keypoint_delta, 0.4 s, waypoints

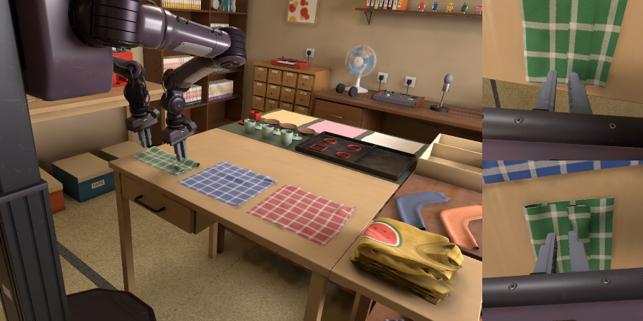R -187 502 1186, 12 98 14, -60 18 -78, 14. L -343 502 1295, 11 98 14, -61 18 -77, 14. Base. Camera 1332, 2 39 92, 100 -6 0

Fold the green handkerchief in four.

R513506532479508474479498473 L530506524479499474479509474 B500500500
